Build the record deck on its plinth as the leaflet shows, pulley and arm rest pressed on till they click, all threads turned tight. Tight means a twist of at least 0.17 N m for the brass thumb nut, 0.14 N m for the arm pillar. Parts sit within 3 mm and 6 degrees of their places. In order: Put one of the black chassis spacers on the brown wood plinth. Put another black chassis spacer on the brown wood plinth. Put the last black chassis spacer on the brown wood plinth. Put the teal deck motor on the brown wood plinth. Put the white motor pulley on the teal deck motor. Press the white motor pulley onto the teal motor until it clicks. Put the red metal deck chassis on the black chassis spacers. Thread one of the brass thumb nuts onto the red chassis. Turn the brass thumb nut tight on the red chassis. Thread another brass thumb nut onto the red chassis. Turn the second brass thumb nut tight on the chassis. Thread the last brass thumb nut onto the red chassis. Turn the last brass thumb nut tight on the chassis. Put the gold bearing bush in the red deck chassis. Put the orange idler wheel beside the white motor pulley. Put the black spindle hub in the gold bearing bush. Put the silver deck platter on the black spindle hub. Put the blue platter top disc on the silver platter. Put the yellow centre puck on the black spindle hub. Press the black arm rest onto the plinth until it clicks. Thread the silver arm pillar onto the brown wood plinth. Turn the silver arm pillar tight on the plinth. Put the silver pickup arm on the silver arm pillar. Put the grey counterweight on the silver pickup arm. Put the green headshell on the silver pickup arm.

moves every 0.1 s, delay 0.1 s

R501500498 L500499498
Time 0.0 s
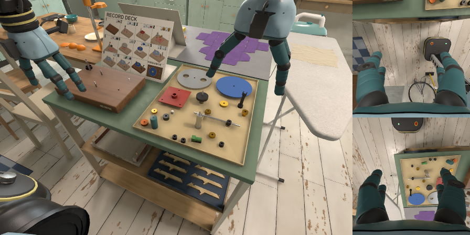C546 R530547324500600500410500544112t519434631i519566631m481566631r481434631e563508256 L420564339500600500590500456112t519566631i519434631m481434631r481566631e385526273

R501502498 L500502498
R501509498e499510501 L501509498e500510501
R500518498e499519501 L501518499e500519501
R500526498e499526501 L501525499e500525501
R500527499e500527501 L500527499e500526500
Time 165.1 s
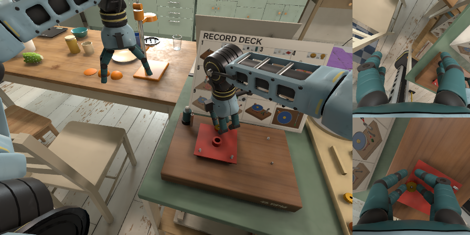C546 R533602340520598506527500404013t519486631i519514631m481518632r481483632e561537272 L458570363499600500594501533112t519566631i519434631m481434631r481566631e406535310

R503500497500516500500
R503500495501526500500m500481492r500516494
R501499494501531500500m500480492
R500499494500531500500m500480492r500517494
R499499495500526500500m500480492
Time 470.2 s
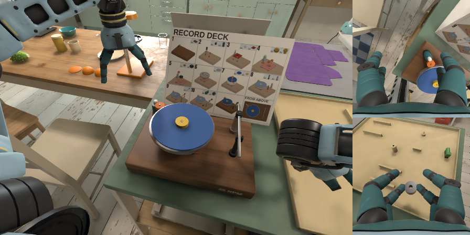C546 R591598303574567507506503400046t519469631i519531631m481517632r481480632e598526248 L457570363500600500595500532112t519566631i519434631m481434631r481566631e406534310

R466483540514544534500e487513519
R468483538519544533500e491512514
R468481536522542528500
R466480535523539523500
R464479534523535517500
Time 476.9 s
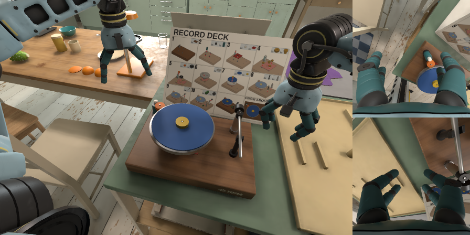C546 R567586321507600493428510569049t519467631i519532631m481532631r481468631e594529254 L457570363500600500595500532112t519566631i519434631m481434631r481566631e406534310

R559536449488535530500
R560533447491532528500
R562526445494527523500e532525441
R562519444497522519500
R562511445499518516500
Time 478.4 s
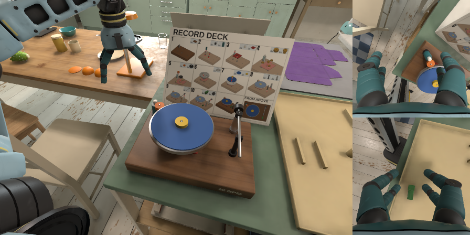C546 R629606269436577496494500600049t519468631i519532631m481532631r481468631e620551209 L457570363500600500595500532112t519566631i519434631m481434631r481566631e405534310

hold
hold
R498499500
R498499501
hold
hold
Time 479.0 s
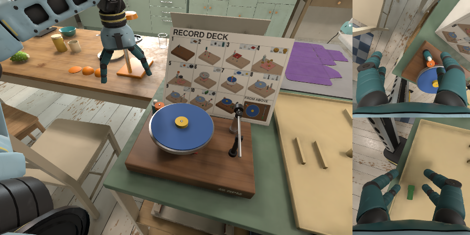C546 R629606269436577496493500600049t519468631i519532631m481532631r481468631e620551209 L457570363500600500595500532112t519566631i519434631m481434631r481566631e405534310

R499500499
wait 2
Rt500505500i500490500m500495500r500505500
hold
Rt500505500i500495500m500495500r500505500
Rt500505500i500496500m500495500r500505500
Rt500505500m500495500r500505500
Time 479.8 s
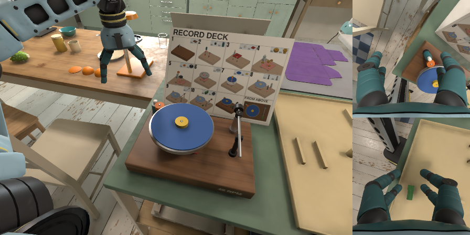C546 R629606269436577496493500600036t519472631i519525631m481528631r481472631e620551209 L457570363500600500595500532112t519566631i519434631m481434631r481566631e405534310

Rt500503499i500495499m500495499r500505499
Rt500509497i500485496m500486496r500514496
Rt500503499i500496499m500495499r500505499
R499504499t500507498i500491497m500490497r500510497
R499512498501499500500t500496502i500508502m500506502r500495502
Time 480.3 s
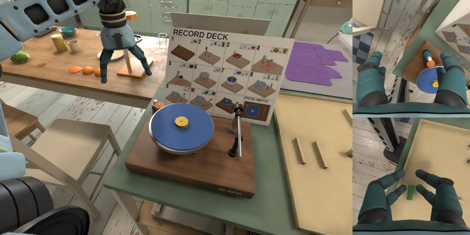C546 R629606269436577496493500600018t519481629i519515629m481517629r481483629e620551209 L457570363500600500595500532112t519566631i519434631m481434631r481566631e405534310

R499519498500498500500t500496502r500494502
R499520498
R499515499
hold
hold
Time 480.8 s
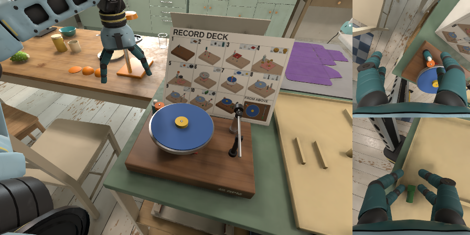C546 R628613269436577494492500600028t519478631i519522631m481522631r481478631e620553211 L457570363500600500595500532112t519566631i519434631m481434631r481566631e405534310

hold
Rt500506500i500496500m500495500r500505500
hold
Rt500506500i500495500m500495500r500505500
Rt500504500i500496500m500495500r500505500
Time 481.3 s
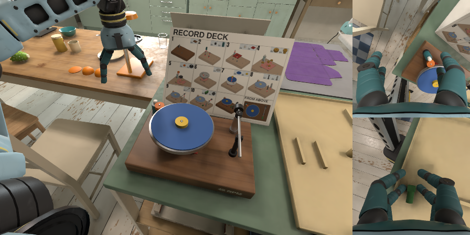C546 R628614269436577494492500600022t519482631i519520631m481519631r481481631e620553211 L457570363500600500595500532112t519566631i519434631m481434631r481566631e405534310

Ri500496500
Rt500504498i500495498m500494498r500506498
Rt500507497i500490496m500489496r500511496
Rt500499500i500499501m500498500r500502500
R499498499t500497501
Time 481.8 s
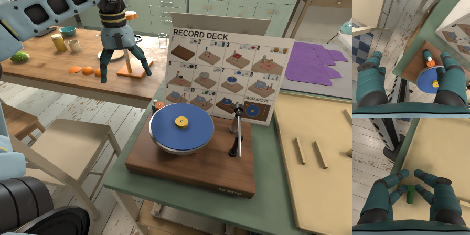C546 R628614269436577494492500600006t519490629i519511629m481515631r481485631e620553211 L457570363500600500595500532112t519566631i519434631m481434631r481566631e405534310

R499489499m500498500
R499478499
R499471499m500497499r500503499
R499471499
R499480499m500496499
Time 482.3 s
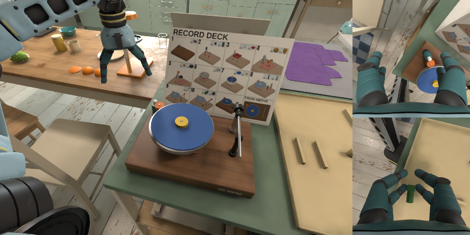C546 R628606269436577495492500600013t519486631i519514631m481516632r481484632e620552209 L457570363500600500595500532112t519566631i519434631m481434631r481566631e405534310

Rr500504499
hold
R500499499m500496499
Rr500504499
R497499500m500495499
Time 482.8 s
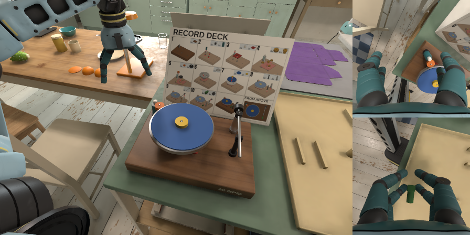C546 R628603268436577494492500600013t519486631i519514631m481516632r481484632e620550209 L457570363500600500595500532112t519566631i519434631m481434631r481566631e405534310

R489497502501496500500m500495498r500505498
R478495505501490500500e500496505
R460494510500480500500m500495498e499493512
R445493515500469500500e498492524
R434492518500458500500m500494498r500505498e495490536
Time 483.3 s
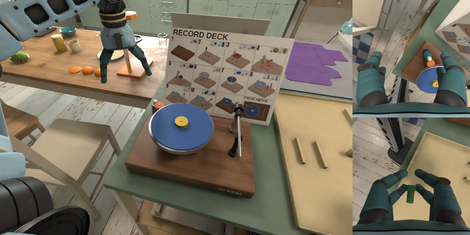C546 R619601271438577484475500597013t519486631i519514631m481515631r481485631e620549210 L457570363500600500595500532112t519566631i519434631m481434631r481566631e405534310

R429490519500451500500r500506498
R426492519499450500500
R425495519499453501500
R425497518500459501500
R425497518500466501500e470487557
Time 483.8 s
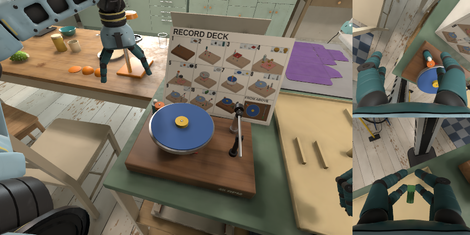C546 R587598278465577446417501555013t519486631i519514631m481515631r481485631e616544230 L457569363500600500595500532112t519566631i519434631m481434631r481566631e405534310

R425493516500472501500m500493498e466484552
R426490515500476501500e460484551
R426485513501480501500r500507499e456481545
R428483512501483501500r500507498e453483541
R433481511501488501500m500493497r500507498e454488535
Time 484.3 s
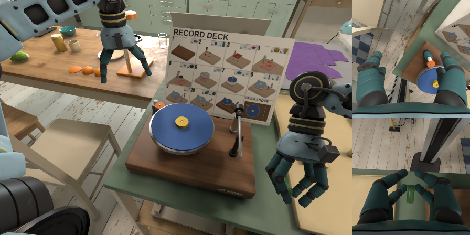C546 R558595285488576437402501519013t519486631i519514631m481515631r481485631e600538253 L457570363500600500595500532112t519566631i519434631m481434631r481566631e405534310

R441482510500492501500e457494529
R454486511
R468491512m500492497
R483495508r500508497
R493498503
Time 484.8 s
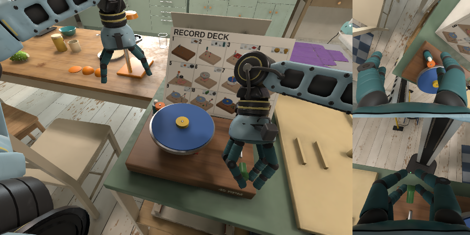C546 R533588290497576436400501506013t519486631i519514631m481515631r481485632e582534265 L457570363500600500595500532112t519566631i519434631m481434631r481566631e406534310

hold
hold
hold
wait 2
R502499499r500508497
R502499498m500491498
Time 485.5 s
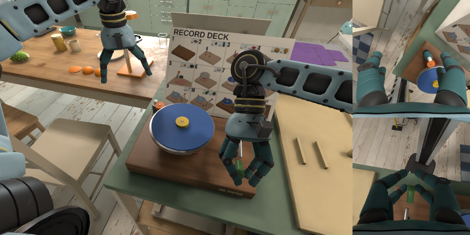C546 R531588291496577436400500507013t519486631i519514631m481515631r481485631e580535266 L457570363500600500595500532112t519566631i519434631m481434631r481566631e406534310

hold
R501500498m500491497
hold
hold
R501499500505503498500m500491496r500509496
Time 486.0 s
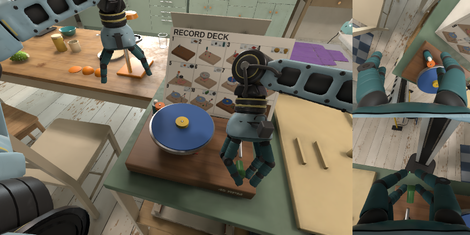C546 R532588291496577436400500507013t519486631i519514631m481515632r481485631e580535266 L457570363500600500595500532112t519566631i519434631m481434631r481566631e406534310

R501499501510505497500
R501499501509505498500
R501499500505502499500
Rm500490497r500509497
hold
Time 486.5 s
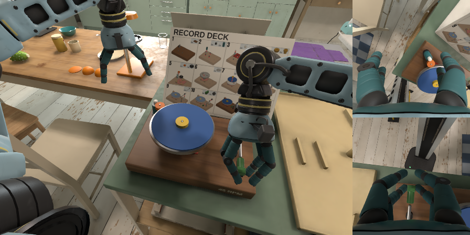C546 R532588292495582444401502512013t519486631i519514631m481515631r481485631e582532264 L457570363500600500595500532112t519566631i519434631m481434631r481566631e406534310

hold
Rm500490496
hold
R501500500500501500500
R501500503501502500500m500490496r500510497
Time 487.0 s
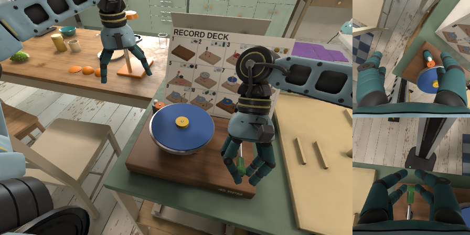C546 R532588292495582444401502512013t519486631i519514631m481515631r481485631e582532264 L457570363500600500595500532112t519566631i519434631m481434631r481566631e406534310

R502500505
R502500505
R502500503
hold
R501499499500500500500r500511496
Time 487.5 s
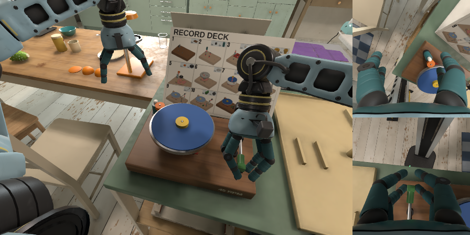C546 R532588294494583444401502513013t519486631i519514631m481515631r481485631e582532264 L457570363500600500595500532112t519566631i519434631m481434631r481566631e406534310

hold
hold
hold
R501500503
R502500508
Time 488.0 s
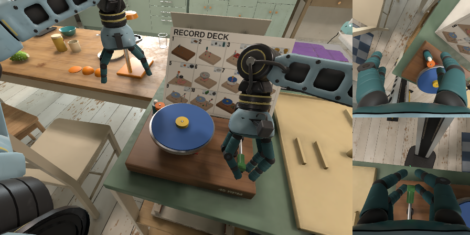C546 R533588295494583444401502513013t519486631i519514631m481515631r481485631e582532264 L457570363500600500595500532112t519566631i519434631m481434631r481566631e406534310

R503500511
R503499510
R503499506r500512496
hold
R501500499m500489496
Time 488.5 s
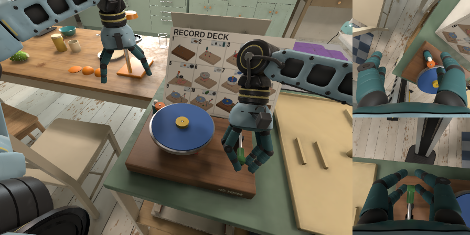C546 R533588299494583444401502513013t519486631i519514631m481515631r481485631e579533266 L457570363500600500595500532112t519566631i519434631m481434631r481566631e406534310

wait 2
Rt500492501i500508500m500497497r500503497
Rm500499497r500501497
Rt500494500m500500497r500500497
Rm500500498r500499498
Rm500501499r500498499
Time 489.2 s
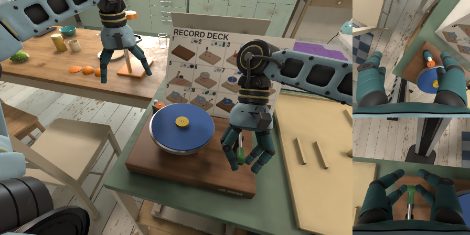C546 R534588299494583444401502513027t519478631i519521632m481516629r481484629e579534266 L457570363500600500595500532112t519566631i519434631m481434631r481566631e406534310

Rm500502500r500498500
Rm500503501r500497501
Rm500504502r500496502
Rm500504502r500496502
hold
hold
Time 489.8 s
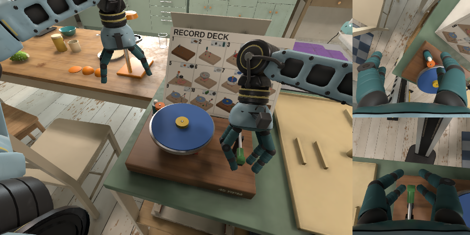C546 R534588299494583444401502513028t519478631i519522632m481520630r481480630e579534266 L457570363500600500595500532112t519566631i519434631m481434631r481566631e406534310

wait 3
R500493499
R500482499
R501469497e496484496
R503460494e496475492
R511462480e509472483
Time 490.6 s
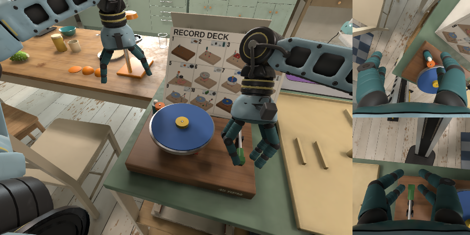C546 R534582299494583444401502514028t519478631i519522632m481522631r481479631e578531265 L457570363500600500595500532112t519566631i519434631m481434631r481566631e406534309

R523473460e527469468
R534484443e542472455
R540489434e548479447
R541491432
R540492433
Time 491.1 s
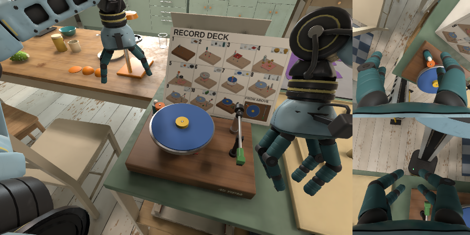C546 R544571282494583445401502513028t519478631i519522632m481522631r481479631e592518249 L457570363500600500595500532112t519566631i519434631m481434631r481566631e406534310

R535493441
R528494452
R518496468
R509498483
hold
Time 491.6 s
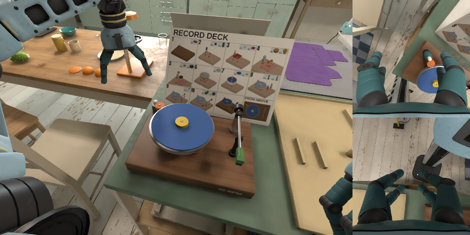C546 R559568258494583445401502514028t519478631i519522632m481522631r481479631e607518227 L457570363500600500595500532112t519566631i519434631m481434631r481566631e405534310

hold
hold
hold
hold
hold
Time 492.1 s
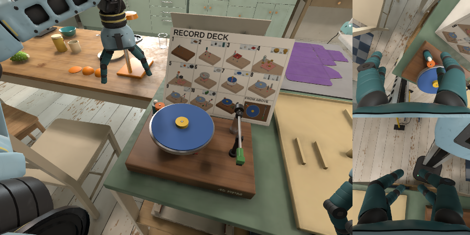C546 R560568257494583444401502513028t519478631i519522632m481522631r481479631e608519226 L457570363500600500595500532112t519566631i519434631m481434631r481566631e405534310

hold
hold
hold
hold
hold
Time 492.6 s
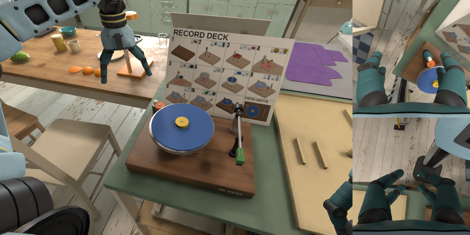C546 R560568257494583444401502513028t519478631i519522632m481522631r481479631e608519226 L457570363500600500595500532112t519566631i519434631m481434631r481566631e405534310

done
